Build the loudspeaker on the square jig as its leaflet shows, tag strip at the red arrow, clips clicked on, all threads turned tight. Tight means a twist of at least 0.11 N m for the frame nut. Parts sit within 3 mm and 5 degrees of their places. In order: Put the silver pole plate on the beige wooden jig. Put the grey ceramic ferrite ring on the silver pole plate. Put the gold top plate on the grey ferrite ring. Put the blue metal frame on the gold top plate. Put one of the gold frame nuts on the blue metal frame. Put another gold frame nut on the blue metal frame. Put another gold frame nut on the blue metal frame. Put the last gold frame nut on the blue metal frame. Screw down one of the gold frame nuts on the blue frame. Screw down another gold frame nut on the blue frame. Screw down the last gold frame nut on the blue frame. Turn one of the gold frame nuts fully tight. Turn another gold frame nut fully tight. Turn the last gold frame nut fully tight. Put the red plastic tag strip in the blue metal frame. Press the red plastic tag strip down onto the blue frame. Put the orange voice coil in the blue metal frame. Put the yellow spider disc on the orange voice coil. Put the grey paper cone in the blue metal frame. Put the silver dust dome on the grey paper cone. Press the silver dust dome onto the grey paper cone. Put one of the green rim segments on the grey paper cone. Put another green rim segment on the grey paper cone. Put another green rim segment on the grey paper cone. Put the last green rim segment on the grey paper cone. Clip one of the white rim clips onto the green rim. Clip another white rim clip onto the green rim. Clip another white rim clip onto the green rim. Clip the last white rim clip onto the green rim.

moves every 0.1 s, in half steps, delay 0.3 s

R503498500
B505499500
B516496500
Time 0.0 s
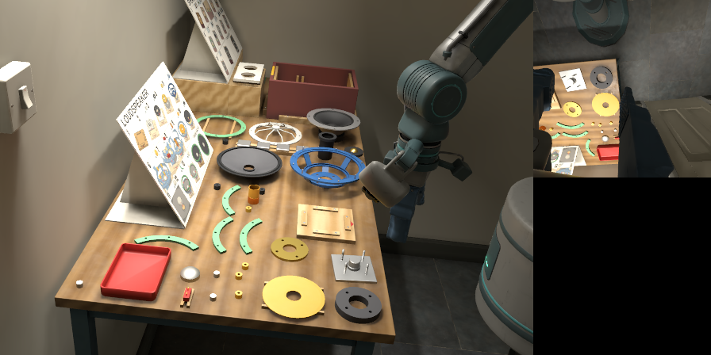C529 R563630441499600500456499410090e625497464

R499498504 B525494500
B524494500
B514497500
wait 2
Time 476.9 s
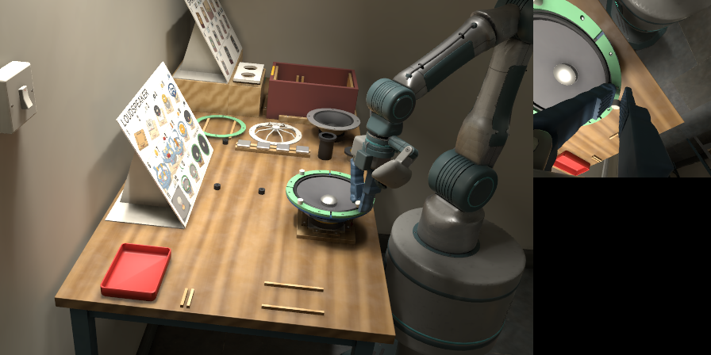C529 R565662514492600495549500413012e645558558

R502502501
R500506503
R500510503
R502510501
R502510501
R502508501
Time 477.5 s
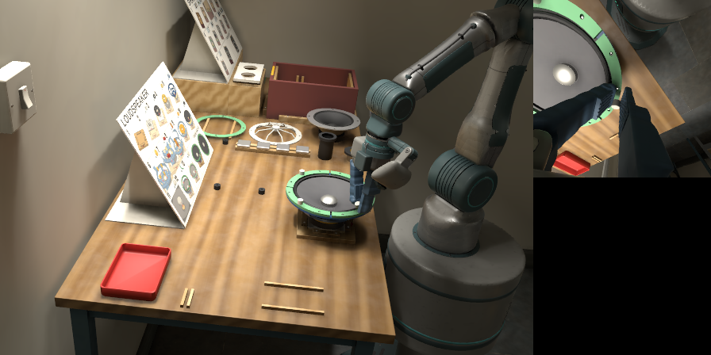C529 R564663514492600495549500413012e645558558

R502506501
R503504500
R503502500
hold
R503500502
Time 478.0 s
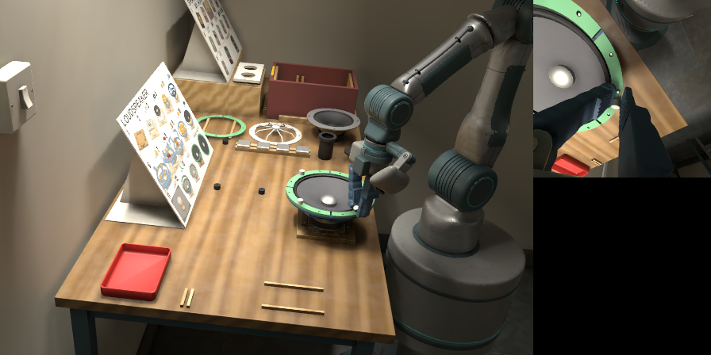C529 R564666514492600495549500413012e643558557

hold
R504500501
hold
hold
hold
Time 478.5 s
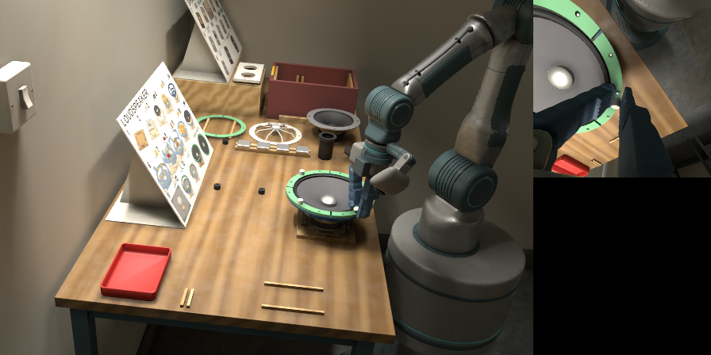C529 R565666515492600495549500413012e643558557

hold
R502498501500500500503
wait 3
R502498501500500500505
R503496500
R503496500
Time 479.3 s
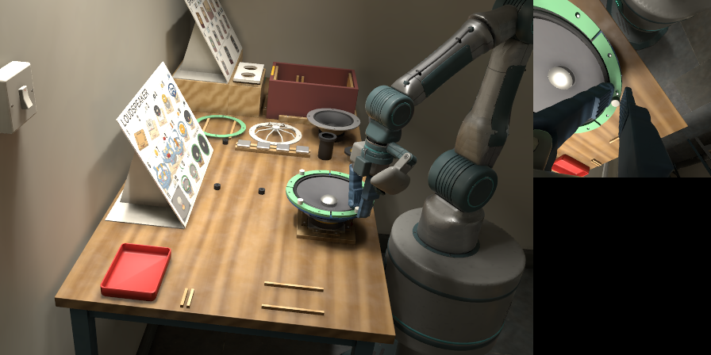C529 R565666515492600495549500413014e644558557

hold
R502496501
hold
hold
hold
R500496497489496489500
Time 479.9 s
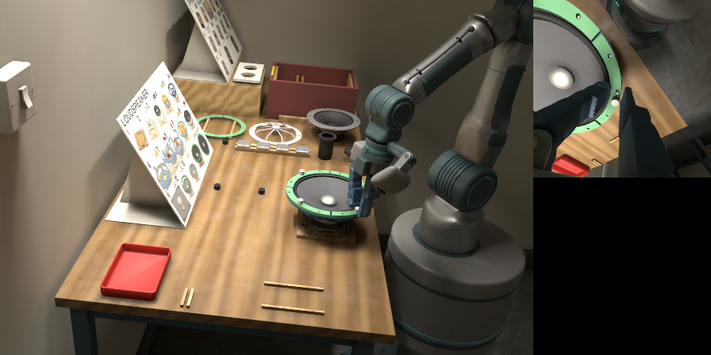C529 R565666515492600495549500413019e644558557

R499492494479492478500
R496490495473490476500
R498490493471492475497
R498490493472492473500
R498490493476492476500
R500494497484496485500
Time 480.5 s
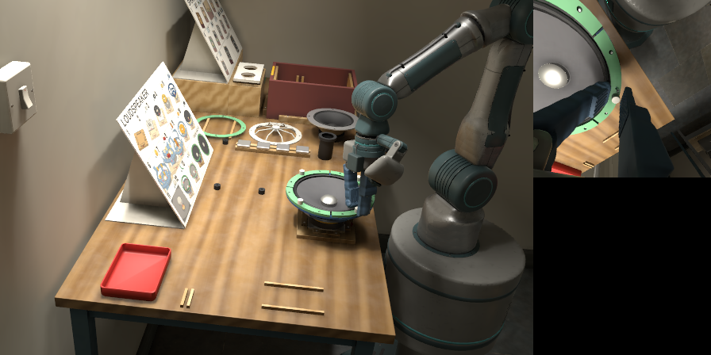C529 R564664514505598482552482416019e640557554

hold
hold
hold
hold
R502502504503500500500
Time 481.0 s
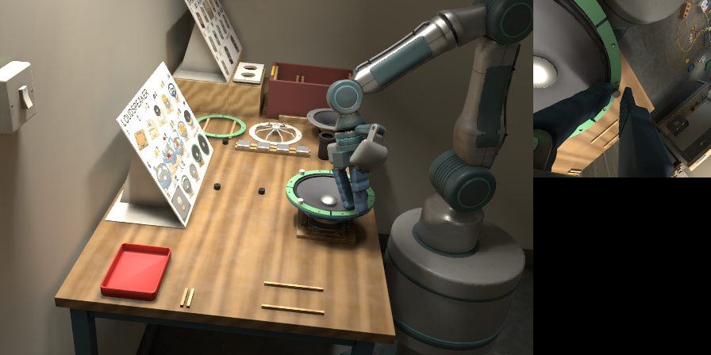C529 R563663513522591466551459424016e630557551

R504506505
R502504504
R503502502
hold
hold
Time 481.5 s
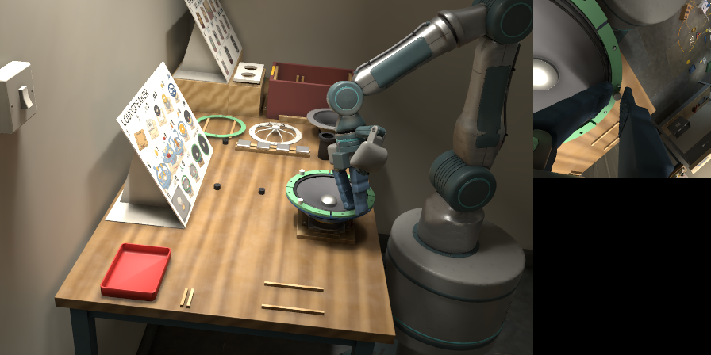C529 R564664514522592467551460424016e630557551

R503500500500500500497
hold
R502502501500500500492
hold
hold
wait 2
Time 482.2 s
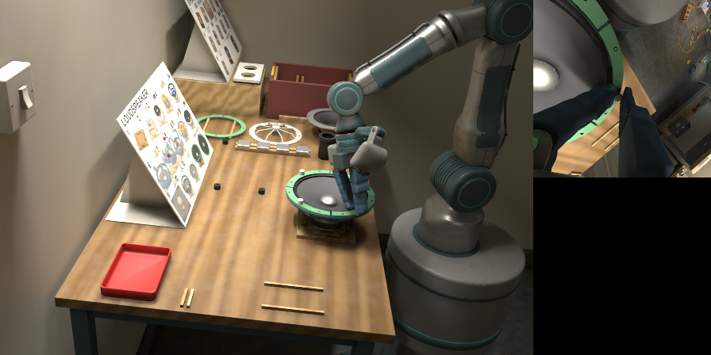C529 R564664514522592467551460424011e629557551

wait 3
R503492500
R504484501
R509484505
R514490508
R514496511
R513500510
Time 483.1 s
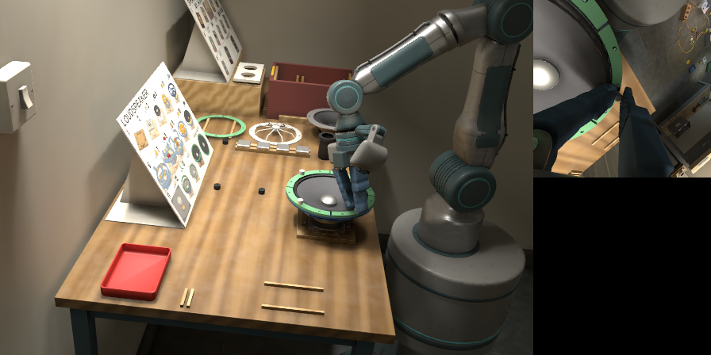C529 R564663514522592467551460424010e630557551

R508502506
R504502501
R503504500
R503504500
hold
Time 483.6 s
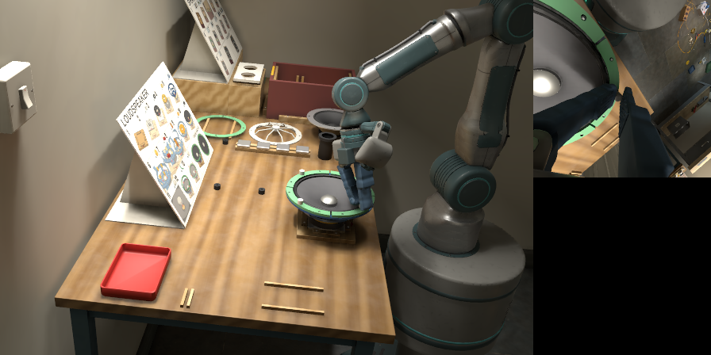C529 R566662516522592467551460424010e634557552

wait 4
R503502500
hold
R502502501
R504502501
hold
R506500499
R504500498
R504502498
R501500498
R500500500
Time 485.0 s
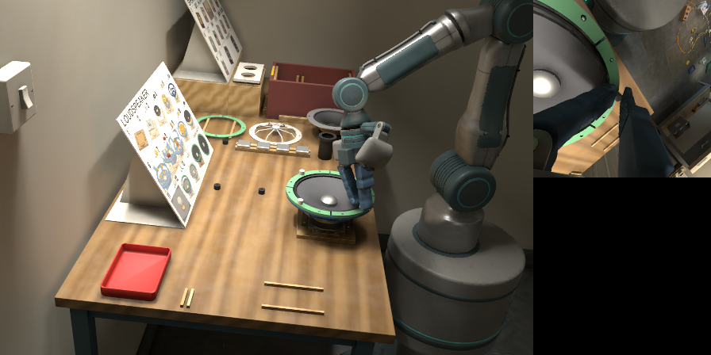C529 R567663516522592467551461424010e634557552

R502500501
R502500501
R502500501
R503502500
hold
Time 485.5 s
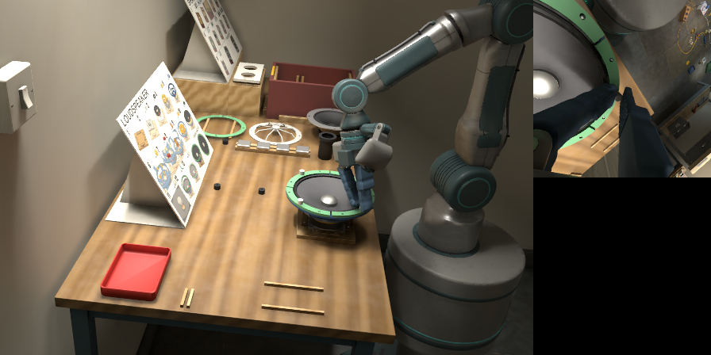C529 R567663516522592467551460424010e633557551

R503502500
hold
R502502501
hold
R503504500
hold
R503502500
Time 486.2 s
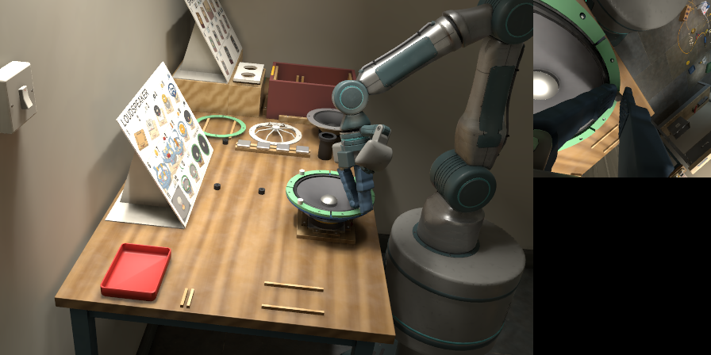C529 R567664516522592467551460424010e633557551

hold
hold
R503498500
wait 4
R502504501
R502508501
R503510500
R503512500
R503512500500500500500
hold
hold
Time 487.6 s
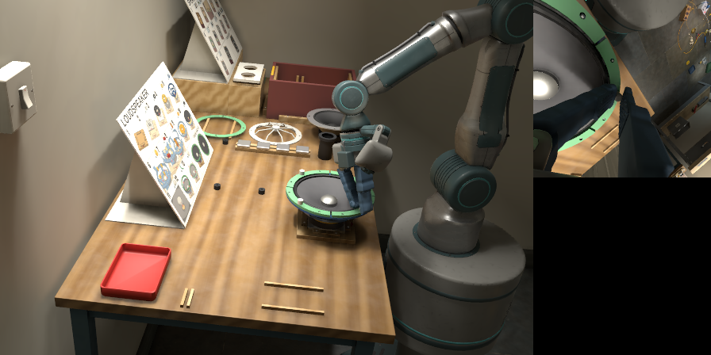C529 R567664516522592467551460424010e632557551

R500506500
R500500500500500500505
hold
R503498500
R503500500
